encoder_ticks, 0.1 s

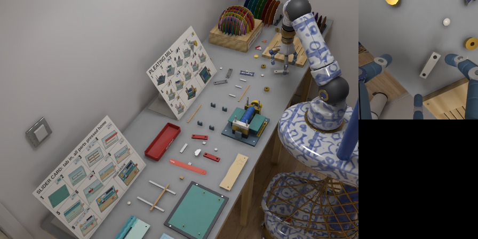R joints 27 44 -31 101 30 47 -8, 362 -351 77, -3 5 -100, 43 -90 -6, 101, tips 0 -58 147, 51 30 147, -51 29 147. Torso joints 579. Base. Camera -43 1120 1290, 42 -54 -73, -84 -53 -9
2351,2550,1695,3197,2393,2582,1952,101,0,-58,147,51,30,147,-51,29,147,579,0,0,2048

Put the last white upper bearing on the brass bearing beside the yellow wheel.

2357,2549,1717,3231,2403,2507,1903,101,0,-58,147,51,30,147,-51,30,147,579,0,0,2048
